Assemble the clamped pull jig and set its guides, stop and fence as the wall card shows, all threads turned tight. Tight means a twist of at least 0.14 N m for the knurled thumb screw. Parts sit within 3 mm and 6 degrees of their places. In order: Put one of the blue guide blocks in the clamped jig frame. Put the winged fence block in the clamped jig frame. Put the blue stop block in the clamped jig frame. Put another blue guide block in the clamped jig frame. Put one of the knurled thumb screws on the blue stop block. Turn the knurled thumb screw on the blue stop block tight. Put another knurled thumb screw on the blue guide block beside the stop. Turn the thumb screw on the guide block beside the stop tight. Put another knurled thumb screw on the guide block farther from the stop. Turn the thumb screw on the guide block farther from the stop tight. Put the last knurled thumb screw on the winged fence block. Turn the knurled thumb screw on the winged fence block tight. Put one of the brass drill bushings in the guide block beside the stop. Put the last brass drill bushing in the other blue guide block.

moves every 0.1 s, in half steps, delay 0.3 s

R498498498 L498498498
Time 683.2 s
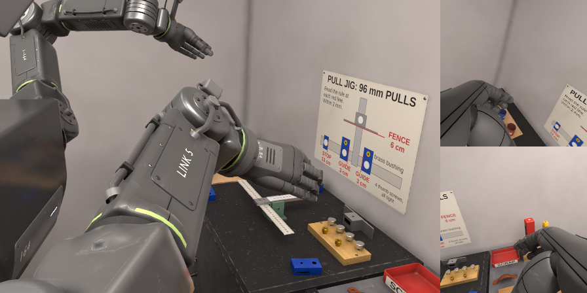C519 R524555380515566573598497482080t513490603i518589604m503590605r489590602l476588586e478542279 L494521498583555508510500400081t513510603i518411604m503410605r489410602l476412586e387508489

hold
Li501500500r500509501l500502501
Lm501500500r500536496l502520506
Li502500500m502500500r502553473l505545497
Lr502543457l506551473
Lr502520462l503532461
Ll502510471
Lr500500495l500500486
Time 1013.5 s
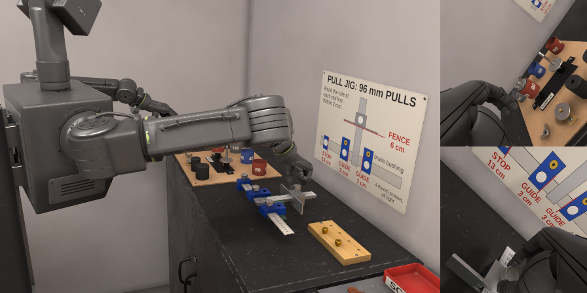C519 R559617505500600499595501530010t514523605i513555606m506538558r492534553l483534547e522548427 L452600598519594528406526477053t512494604i520428605m505428606r492466556l482467550e348558566

Rt487506500i513494500
Rt492508500i507493500
Rt500509500i500492499
Rt507510500i495489498
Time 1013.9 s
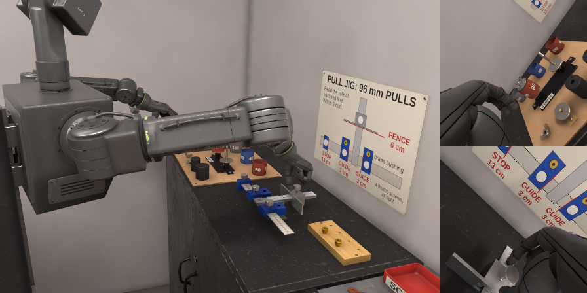C519 R559617505500600498595501530014t507520604i520557606m506538558r492534553l483534547e522548427 L452600598519594528406526477053t512494604i520428605m505428606r492466556l482467550e348558566

Rt509510499i494489497
Rt509506500i495493498
Rt509505499
Rt509505499i495494497
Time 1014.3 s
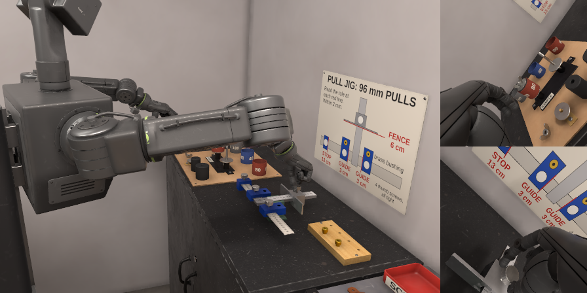C519 R559617505500600498595501530001t501529605i525548605m506538558r492534553l483534547e522548427 L452600598519594528406526477053t512494604i520428605m505428606r492466556l482467550e348558566

Rt510506498i495494497
Rt510507498i494494497
Rt510508497i494493497
Rt510509497i495492497
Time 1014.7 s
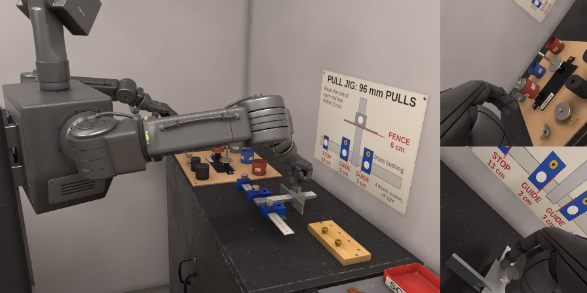C519 R559617505500600499595501530003t503527605i523548606m506538558r492534553l483534547e522548427 L452600598519594528406526477053t512494604i520428605m505428606r492466556l482467550e348558566

Ri496491497
hold
Rt502498500i498502500
Rt501495500i499505500
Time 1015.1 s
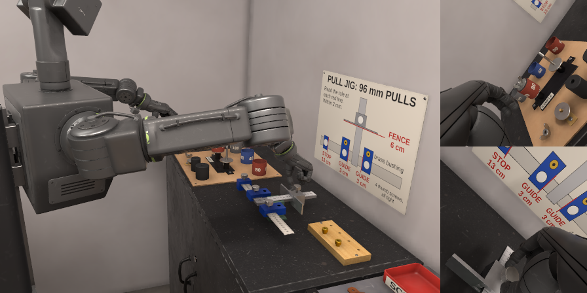C519 R559617505500600499595501530008t510524605i516552606m506538558r492534553l483534547e522548427 L452600598519594528406526477053t512494604i520428605m505428606r492466556l482467550e348558566

Rt499495500i500505500
Rt495497500i505503500
Rt489502500i511499500
Rt486506500i513495500
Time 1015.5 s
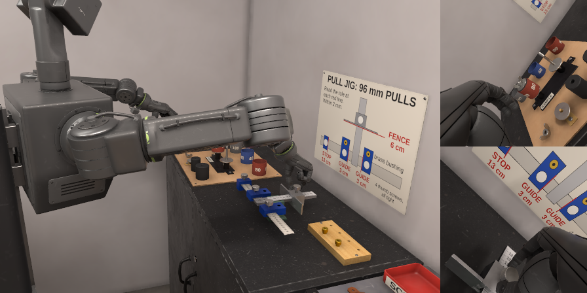C519 R559617505500600499595501530011t514522605i512555606m506538558r492534553l483534547e522548427 L452600598519594528406526477053t512494605i520428605m505428606r492466556l482467550e348558566

Rt489508499i509493499
Rt497508499i503492499
Rt505509499i497490498
Rt508510499i494489497
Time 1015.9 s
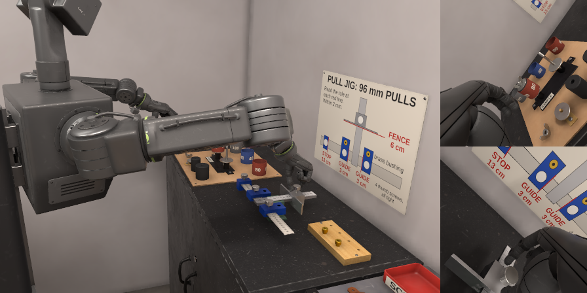C519 R559617505500600498595501530013t504521605i523556606m506538558r492534553l483534547e522548427 L452600598519594528406526477053t512494604i520428605m505428606r492466556l482467550e348558566

Rt509507500i495493498
Rt509506500
Rt509506499i495495498
Rt510506498
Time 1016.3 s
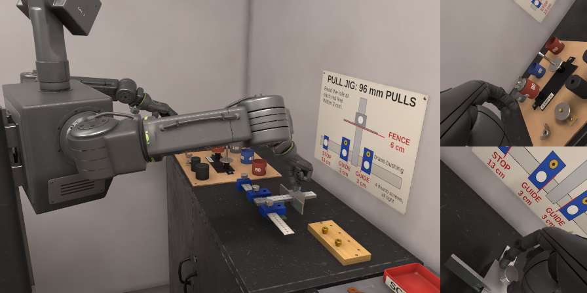C519 R559617505500600498595501530001t501529604i525547605m506538558r492534553l483534547e522548427 L452600598519594528406526477053t512494605i520428605m505428606r492466556l482467550e348558566

Rt510507498i494494497
Rt510508498
Rt510509498i495493497
Rt509510497i496492497
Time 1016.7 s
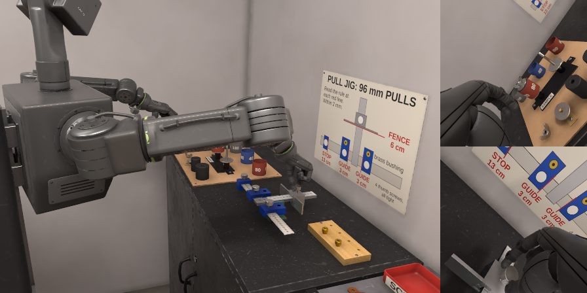C519 R559617505500600499595501530004t504527605i522549605m506538558r492534553l483534547e522548427 L452600598519594528406526477053t512494604i520428605m505428606r492466556l482467550e348558566

Rt508510497i497491497
Rt504499500i497501500
Rt502496500i498503500
Rt501495500i499504500
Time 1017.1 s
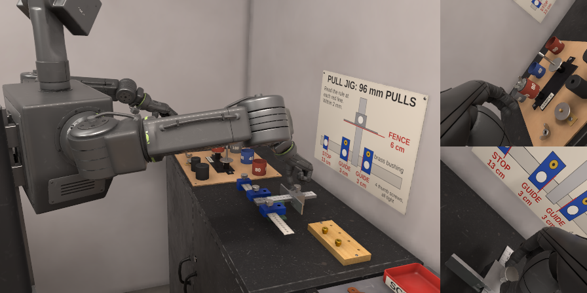C519 R559617505500600499595501530008t510525605i516553606m506538558r492534553l483534547e522548427 L452600598519594528406526477053t512494604i520428605m505428606r492466556l482467550e348558566

Rt497496499i502503499
Rt491499500i508500500
R499500496t487504500i513497500
Rt487507500i512494500
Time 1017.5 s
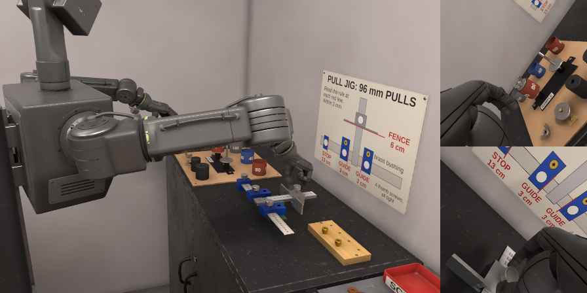C519 R559617505500600498595501530013t514521605i513556606m506538558r492534553l483534547e522548427 L452600598519594528406526477053t512494604i520428605m505428606r492466556l482467550e348558566

Rt494508499i506493499
Rt502509499i499491498
Rt508511499i494489498
Rt509510499i494490498
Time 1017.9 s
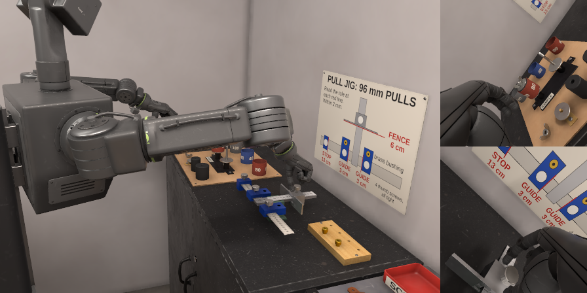C519 R559617505500600498595501530011t501523605i525554606m506538558r492534553l483534547e522548427 L452600598519594528406526477053t512494604i520428605m505428606r492466556l482467550e348558566

Rt508506500i495494498
Rt509505499
Rt510506499i495494497
Rt510506498i495494497
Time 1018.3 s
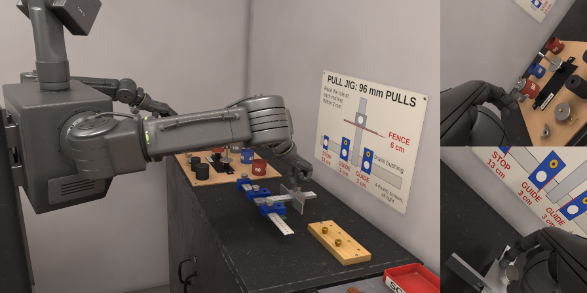C519 R559617505500600499595501530001t501529604i524547605m506538558r492534553l483534547e522548427 L452600598519594528406526477053t512494605i520428605m505428606r492466556l482467550e348558566

Rt510507498i494494497
Rt510508497i494493497
Rt509509497i495492497
Rt508510497i497491497
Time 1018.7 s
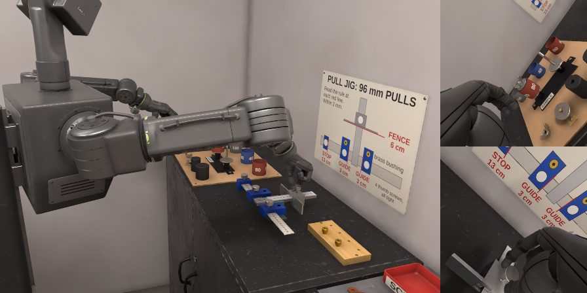C519 R559617505500600499595501530004t505526605i522550605m506538558r492534553l483534547e522548427 L452600598519594528406526477053t512494604i520428605m505428606r492466556l482467550e348558566

hold
Rt502498500i498502500
Rt501495500i498505500
Rt499495500i500505500
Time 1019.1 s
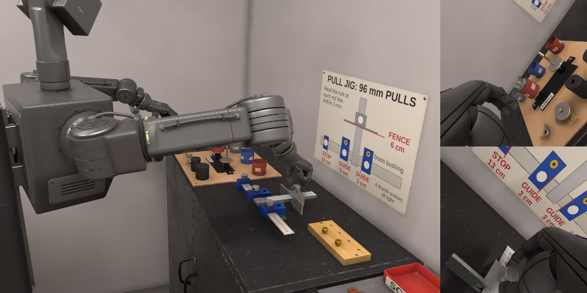C519 R559617505500600499595501530008t512524605i514553605m506538558r492534553l483534547e522548427 L452600598519594528406526477053t512494604i520428605m505428606r492466556l482467550e348558566

Rt494498500i506502500
Rt488502500i511498500
Rt486506500i513494500
Rt490508500i508493500
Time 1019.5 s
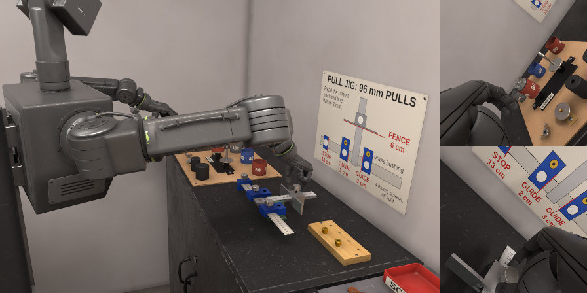C519 R559617505500600499595501530013t514521605i513556605m506538558r492534553l483534547e522548427 L451600598519594528406526477053t512494604i520428605m505428606r492466556l482467550e348558566

Rt498509499i502492499
Rt506510499i496490498
Rt509510499i494489497
Rt509506500i495493498
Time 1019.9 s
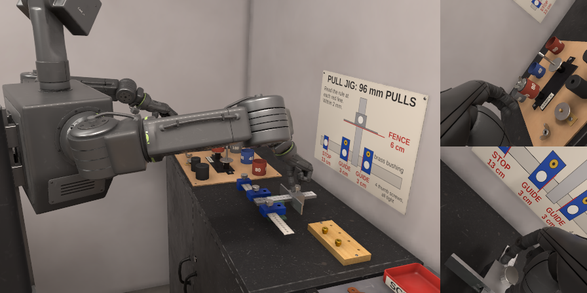C519 R559617505500600498595501530008t499524605i526553606m506538558r492534553l483534547e522548427 L452600598519594528406526477053t512494604i520428605m505428606r492466556l482467550e348558566

Rt509505499
Ri495494497
Rt510506498i494494497
Rt511506498i494494497
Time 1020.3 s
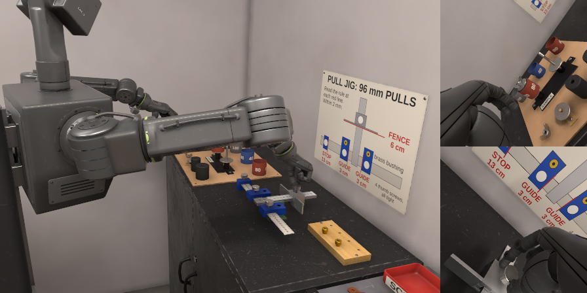C519 R559617505500600499595501530001t501529605i524548605m506538558r492534553l483534547e522548427 L452600598519594528406526477053t512494604i520428605m505428606r492466556l482467550e348558566

Ri494493497
Rt510509498i495492497
Rt509510497i496491497
Rt508511497
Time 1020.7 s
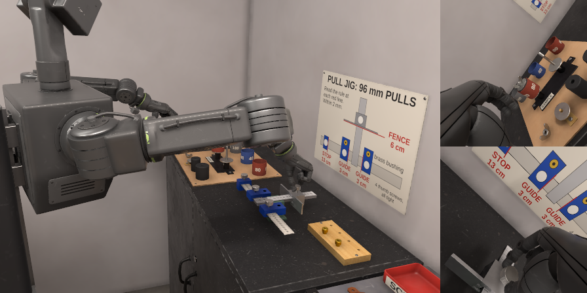C519 R559617505500600499595501530005t505526605i520551606m506538558r492534553l483534547e522548427 L452600598519594528406526477053t512494604i520428605m505428606r492466556l482467550e348558566

Rt504499500i498502500
Rt502496500i499504500
Ri499505499
Rt496497499i503503499
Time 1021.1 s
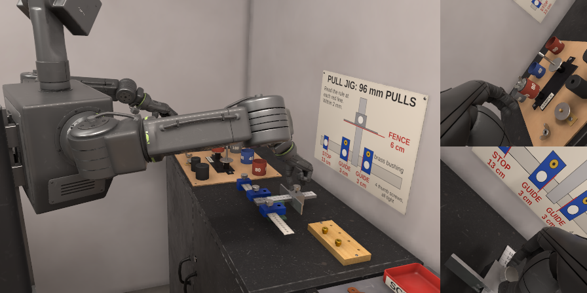C519 R559617505500600499595501530009t512524605i514553606m506538558r492534553l483534547e522548427 L452600598519594528406526477053t512494604i520428605m505428606r492466556l482467550e348558566

Rt490501500i509500500
Rt486505499i513496500
Rt488507500i512493500
Rt495508500i505492500
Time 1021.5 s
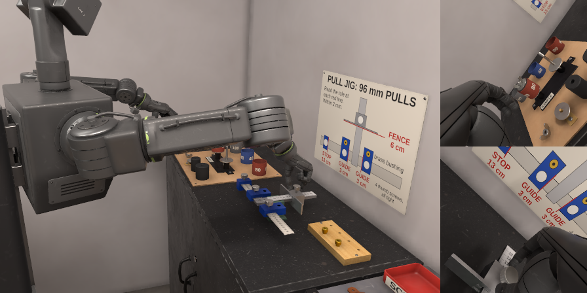C519 R559617505500600499595501530015t513520605i513557605m506538558r492534553l483534547e522548427 L451600598519594528406526477053t512494604i520428605m505428606r492466556l482467550e348558566

Rt503509500i498491499
Rt508511499i493489498
Rt510507500
Rt509505499
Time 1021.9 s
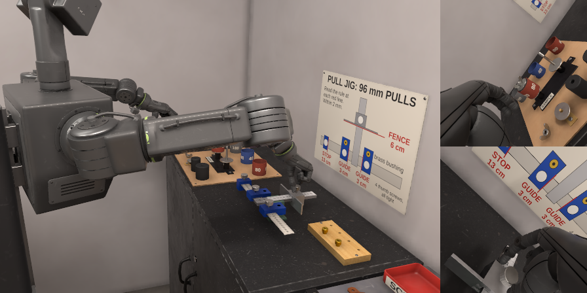C519 R559617505500600498595501530006t499526605i527551605m506538558r492534553l483534547e522548427 L452600598519594528406526477053t512494604i520428605m505428606r492466556l482467550e348558566

Rt509505499i495494497
Rt510506498
Rt510507498i494494496
Rt511508498i495494497
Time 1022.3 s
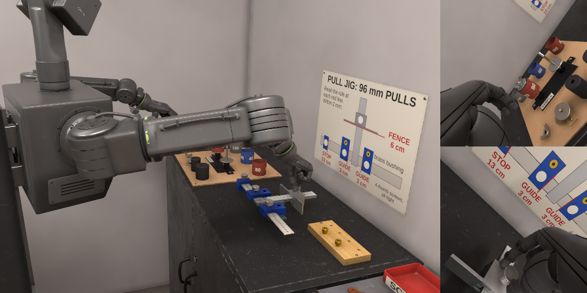C519 R559617505500600499595501530001t502529605i524548606m506538558r492534553l483534547e522548427 L452600598519594528406526477053t512494604i520428605m505428606r492466556l482467550e348558566

Ri495493497
Rt510509497i495492497
Rt509510497
Rt505500500i497501500
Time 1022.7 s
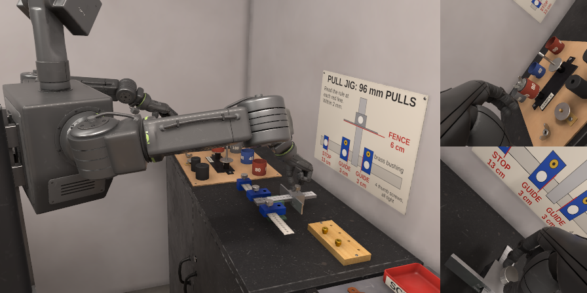C519 R559617505500600499595501530006t506525605i519551605m506538558r492534553l483534547e522548427 L452600598519594528406526477053t512494604i520428605m505428606r492466556l482467550e348558566

Rt502497500i498503500
Rt501496500i499505500
Rt498496500i502503500
Rt492499500i507501500
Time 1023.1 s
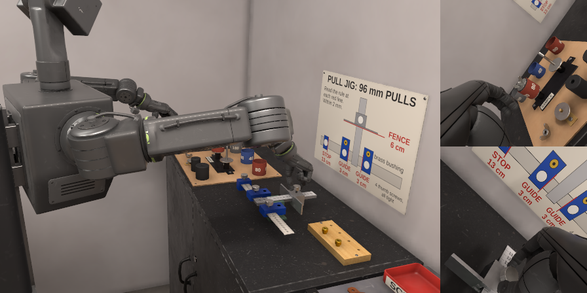C519 R559617505500600499595501530009t513524605i513553605m506538558r492534553l483534547e522548427 L452600598519594528406526477053t512494604i520428605m505428606r492466556l482467550e348558566

Rt487503500i512497500
Rt487507500i513494500
Rt493508499i508493499
Rt500509499i500492499
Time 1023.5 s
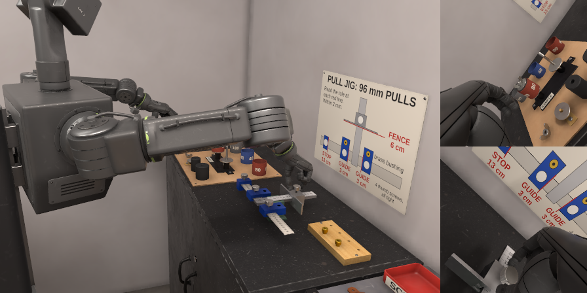C519 R559617505500600499595501530015t511519605i515558606m506538558r492534553l483534547e522548427 L452600598519594528406526477053t512494604i520428605m505428606r492466556l482467550e348558566

Rt507510499i495490498
Rt509510499i493489497
Rt509506500i495493498
Rt509505499
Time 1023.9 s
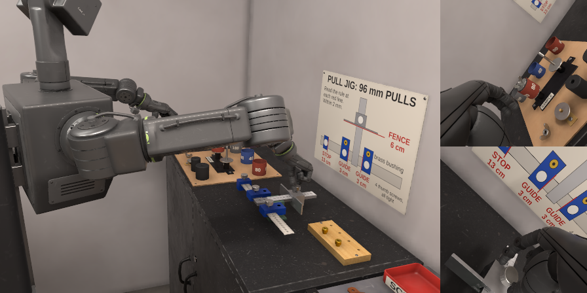C519 R559617505500600498595501530004t499527605i527550605m506538558r492534553l483534547e522548427 L452600598519594528406526477053t512494604i520428605m505428606r492466556l482467550e348558566

Ri495494497
Rt510506498i495494497
Rt510507498i494494497
Rt511508497i494493497
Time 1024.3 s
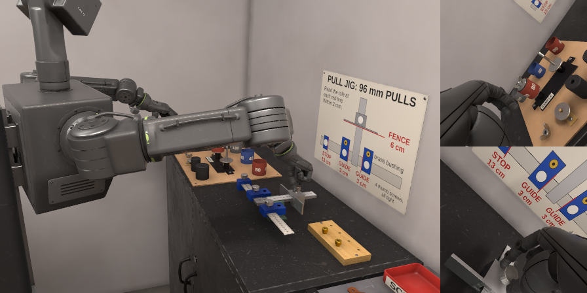C519 R559617505500600499595501530002t502528605i524548605m506538558r492534553l483534547e522548427 L452600598519594528406526477053t512494604i520428605m505428606r492466556l482467550e348558566

Rt511509497i495492497
Ri496491497
Rt507511497
Rt502499500i498502500
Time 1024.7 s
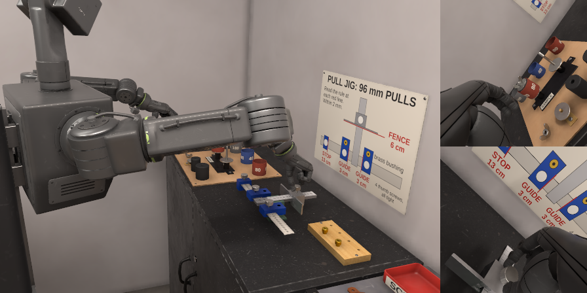C519 R559617505500600499595501530007t507525605i518552606m506538558r492534553l483534547e522548427 L452600598519594528406526477053t512494604i520428605m505428606r492466556l482467550e348558566

Rt501496500i499505500
Rt500496500i500505500
Rt495498500i505503500
Rt489501500i510499500
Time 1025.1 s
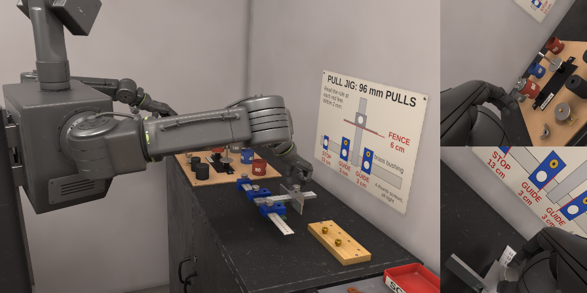C519 R559617505500600499595501530010t513523605i513553606m506538558r492534553l483534547e522548427 L452600598519594528406526477053t512494604i520428605m505428606r492466556l482467550e348558566

Rt486505500i513495500
Rt490508500i510493500
Rt497508499i504492499
Rt505510499i497490498
